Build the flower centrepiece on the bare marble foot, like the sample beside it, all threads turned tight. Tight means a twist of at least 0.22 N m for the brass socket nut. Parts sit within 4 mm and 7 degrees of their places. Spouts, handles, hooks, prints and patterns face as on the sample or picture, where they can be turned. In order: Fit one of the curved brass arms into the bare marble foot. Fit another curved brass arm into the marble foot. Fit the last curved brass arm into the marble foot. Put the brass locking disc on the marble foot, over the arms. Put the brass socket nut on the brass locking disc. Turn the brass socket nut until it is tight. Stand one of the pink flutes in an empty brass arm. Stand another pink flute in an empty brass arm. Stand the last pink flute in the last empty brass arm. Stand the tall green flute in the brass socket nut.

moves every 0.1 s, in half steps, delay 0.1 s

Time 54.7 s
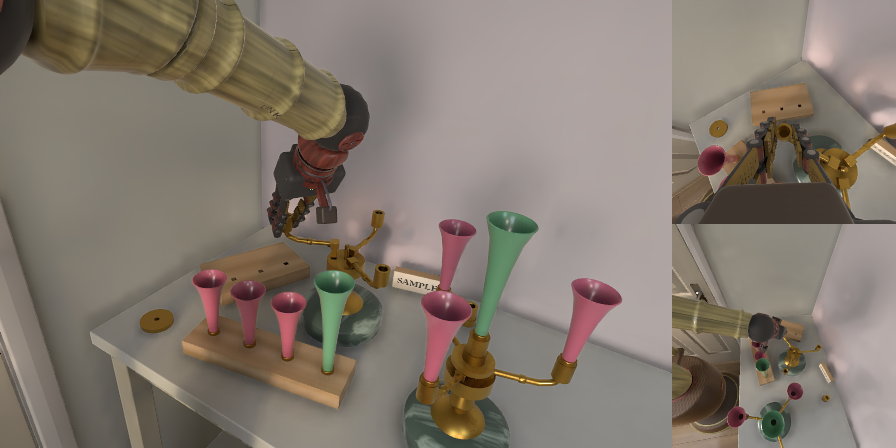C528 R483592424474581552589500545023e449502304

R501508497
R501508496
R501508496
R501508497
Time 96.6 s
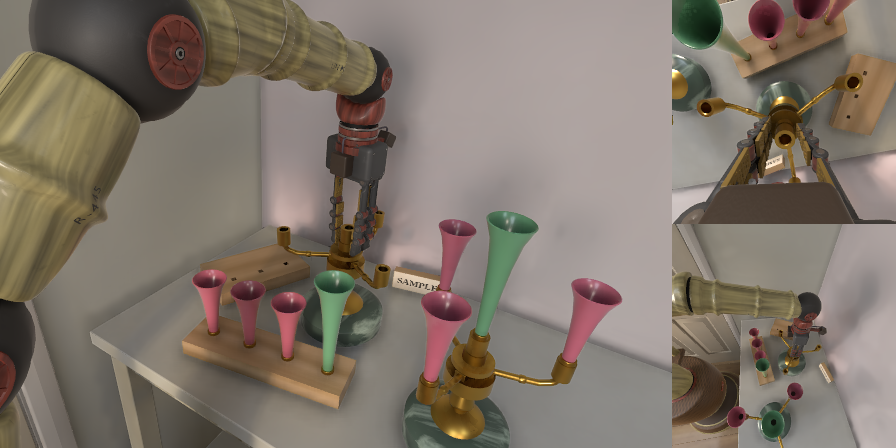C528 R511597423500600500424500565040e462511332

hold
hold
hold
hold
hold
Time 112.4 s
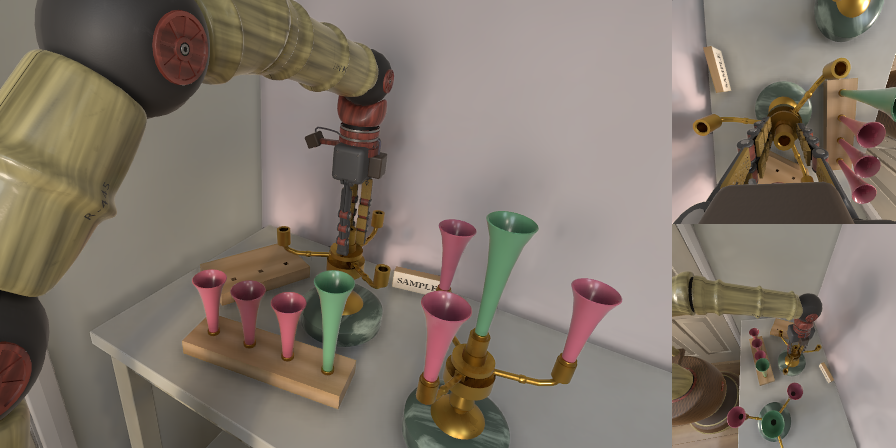C528 R512598423500600500470500404040e462511332

R501496496502386499500
R501496496500386500500
R501496497500386500500
R501498497501386502500
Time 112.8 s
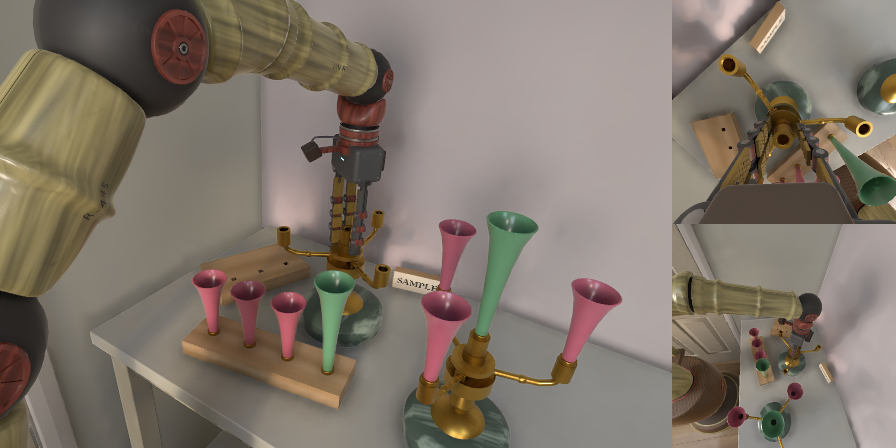C528 R512598423500600499551500414040e462511332

R501498496501386502500
R501496497502386499500
R501496497502386499500
R499496498500386500500
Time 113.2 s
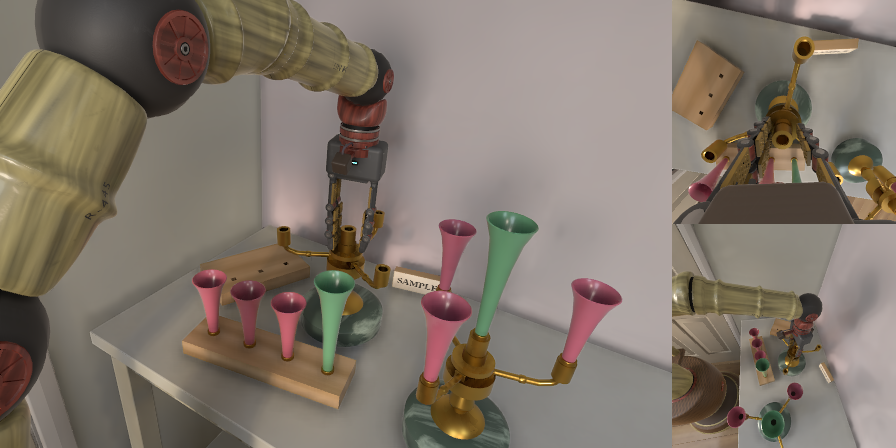C528 R512598423500600500598500480040e462511332

R499498498500386500500
R501498497501386502500
R501496496501386502500
R501496497503386501500
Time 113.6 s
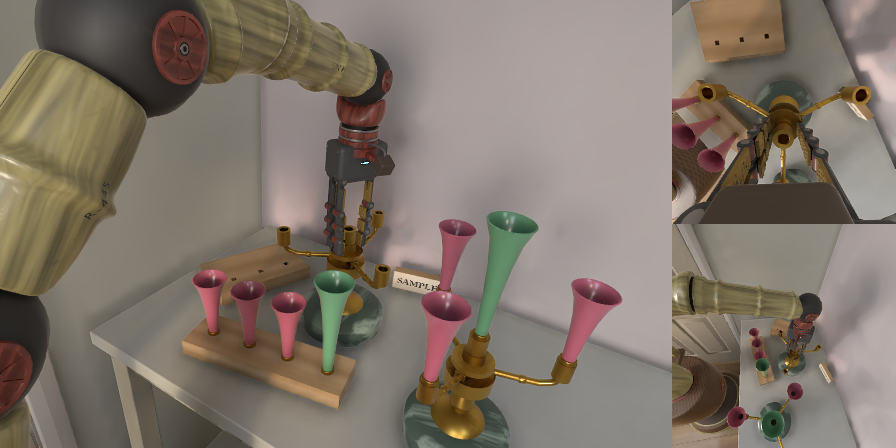C528 R512598423500600499580500559040e462511333

R499496498502386499500
R501496496502386499500
R501496496500386500500
R501496497500386500500
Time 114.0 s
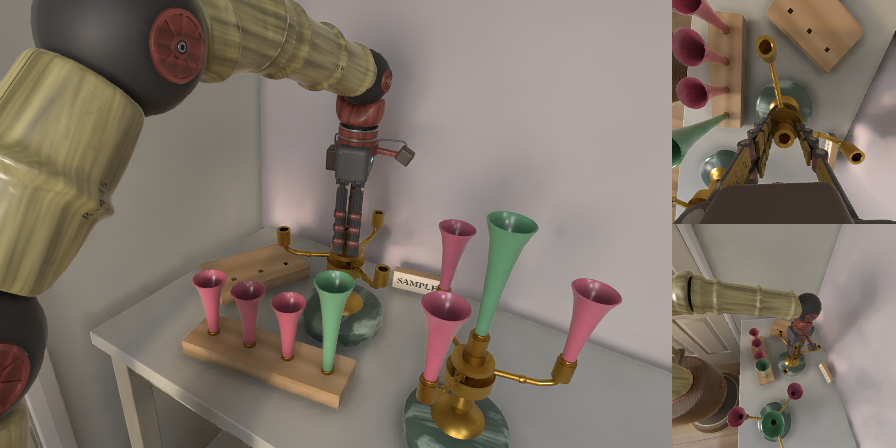C528 R512598423501600500510500600040e462510332

R499498498501386502500
R499498498503388501500
R501496497503404501500
R501496497500446500500
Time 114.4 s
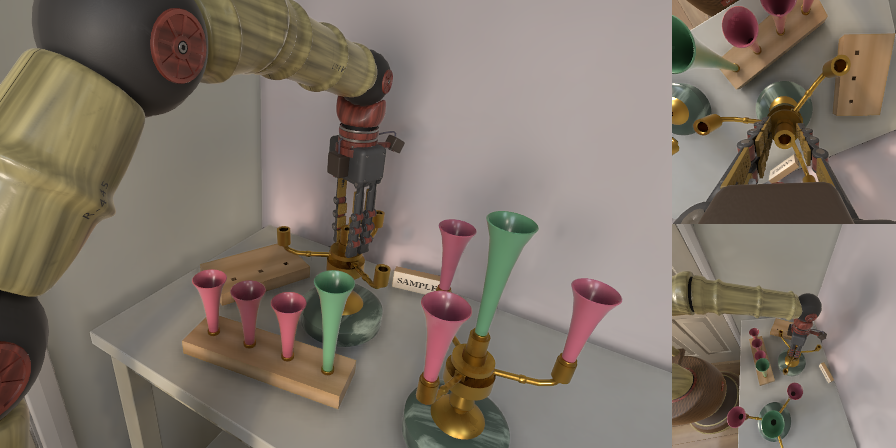C528 R512598423500600500434500575040e462510332

R501496496
R501498497500498500500
R501496497
hold
R499496496500502500484
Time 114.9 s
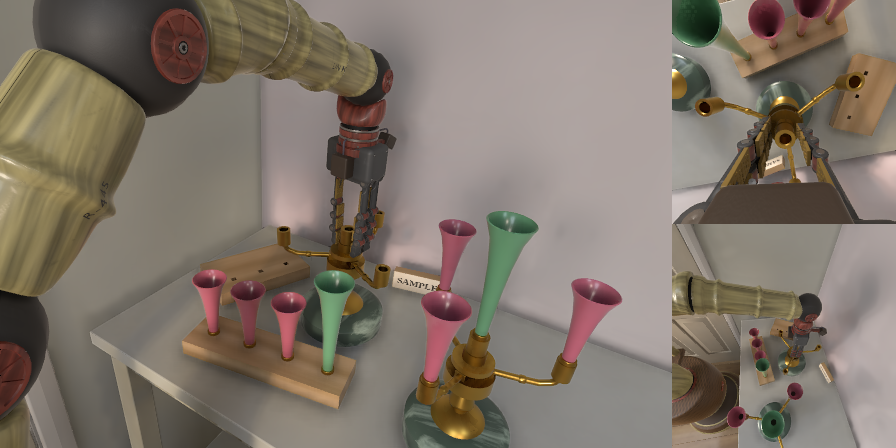C528 R512598423500600500424500564040e462511332

hold
hold
hold
hold
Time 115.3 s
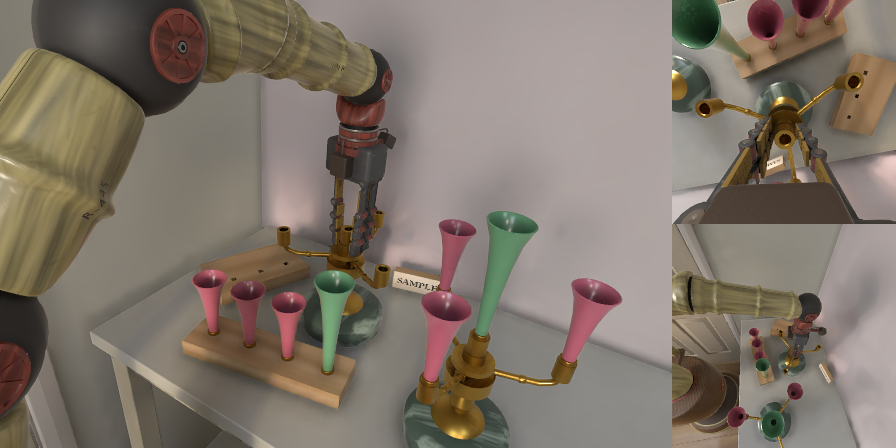C528 R511598423500600500424500565035e462510332

hold
hold
hold
R503496497500516500504
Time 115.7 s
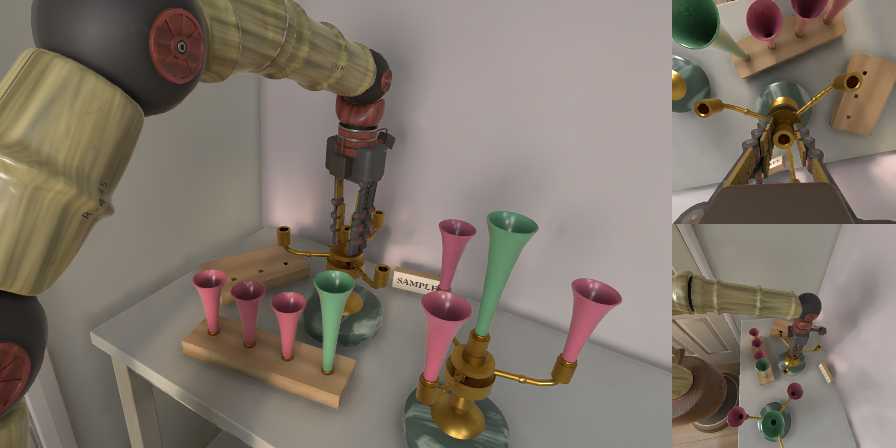C528 R511598423500600500424500565031e462510332

R503498497500558500500
R505498496500596500500
R505498496499614498500
R504498494499616498500
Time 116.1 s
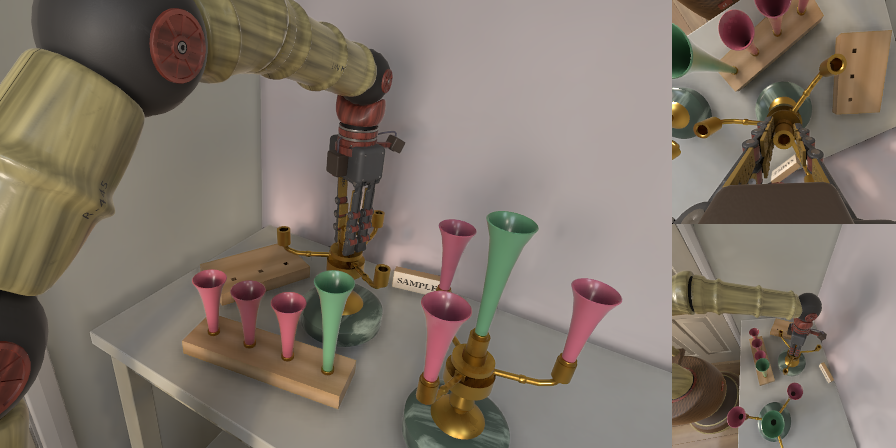C528 R511598423500600500453500588031e462511332

R503498495499616498500
R503498495497616499500
R503498495497614499500
R503498495497614499500
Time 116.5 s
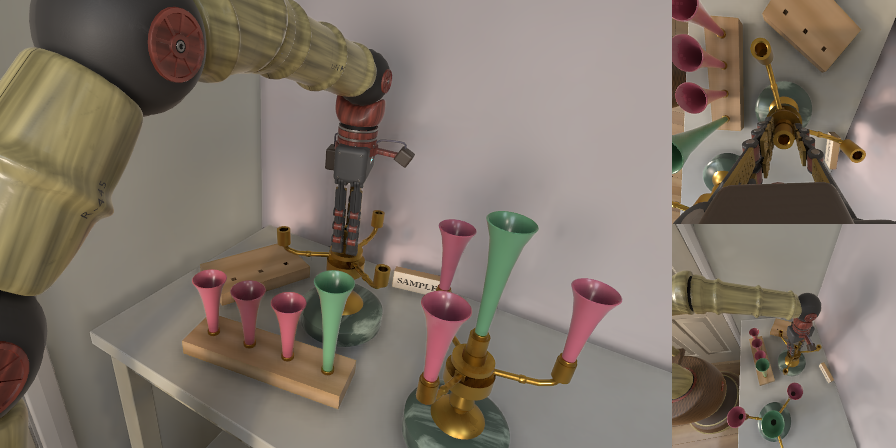C528 R511598423500600500544500590031e462510332

R503496495498616501500
R503496495498616501500
R503498495498616501500
R503498495498616501500
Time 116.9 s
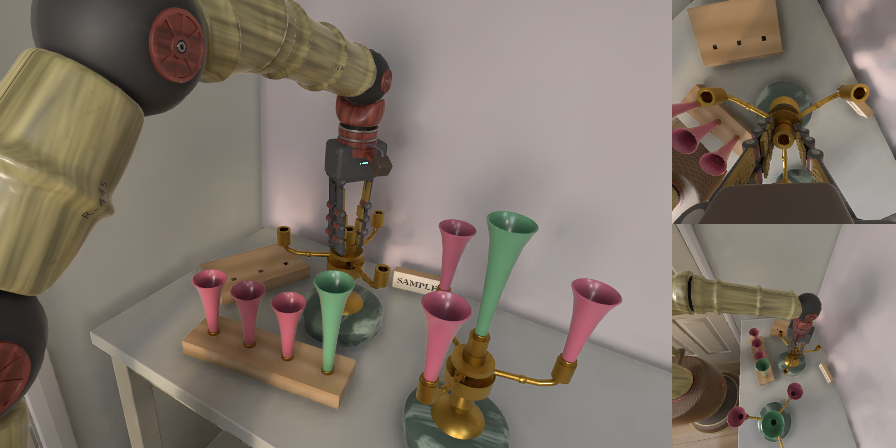C528 R511598423500600500593500538031e462510332

R503498495498616501500
R503498495498614501500
R503498495498614501500
R503498495500616500500
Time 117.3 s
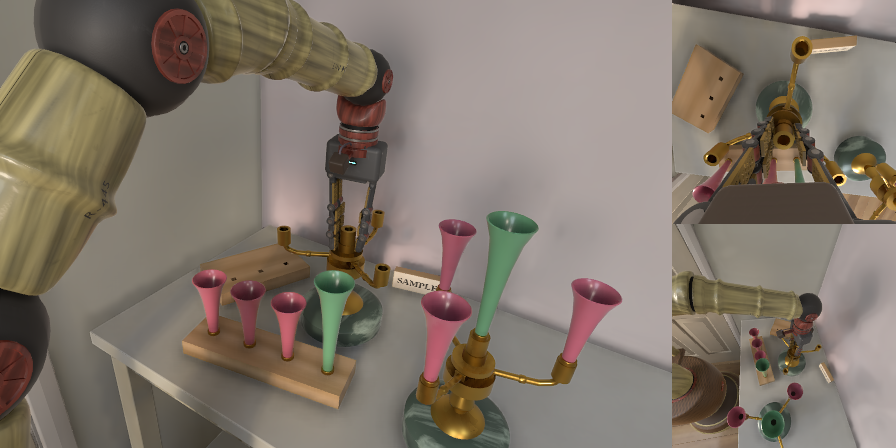C528 R511598423500600500590500457031e462511333

R503498495499616498500
R501498496497616499500
R501496496497616499500
R501496497497616499500
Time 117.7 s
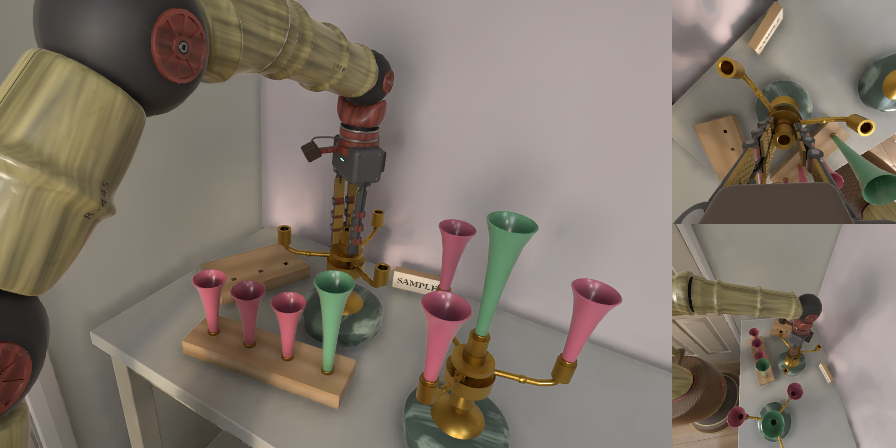C528 R511598423499600500529500404031e462510332

R503496497497614499500
R503496497500614500500
R503498497500614500500
R503498497499614498500
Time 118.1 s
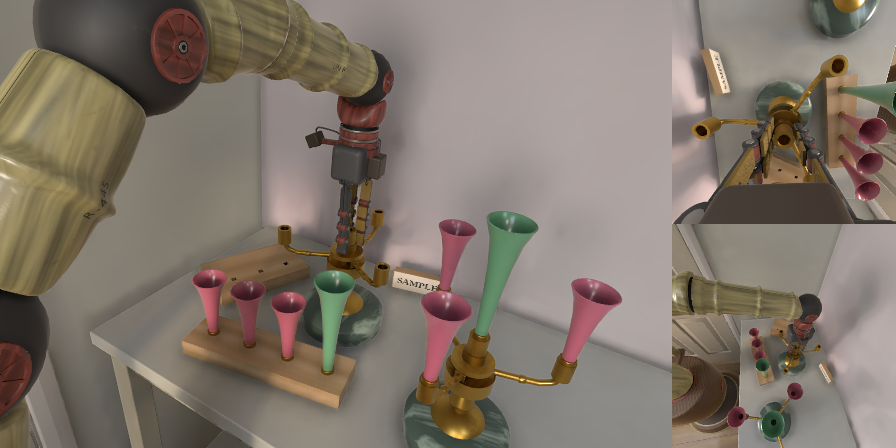C528 R511598423499600500448500415031e462510332

R503498497497614499500
R503498497497614499500
R503498497500614500500
R503498497500596500500
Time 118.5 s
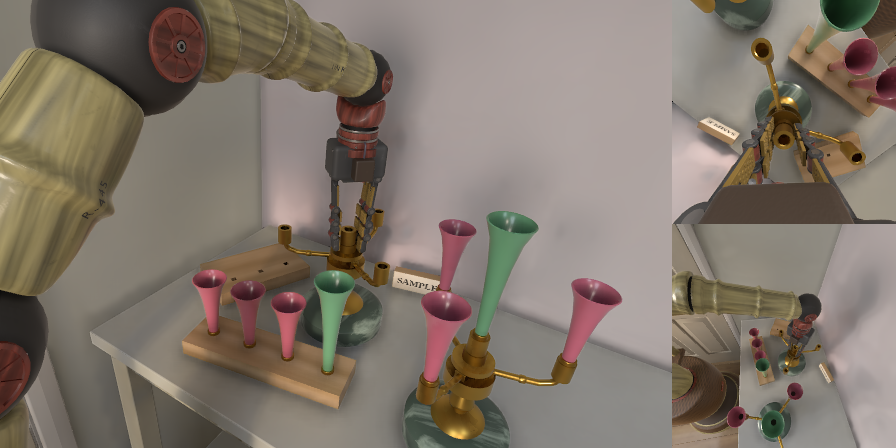C528 R511598423500600500402500481031e462510332

R503498497500554500500
hold
R501496497500498500500
hold
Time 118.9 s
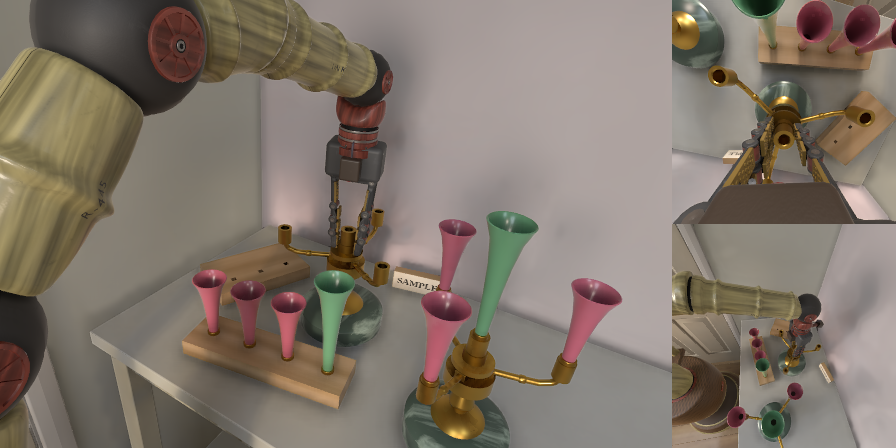C528 R511598423500600501403500525031e462510332

hold
hold
hold
R501496497500498500510
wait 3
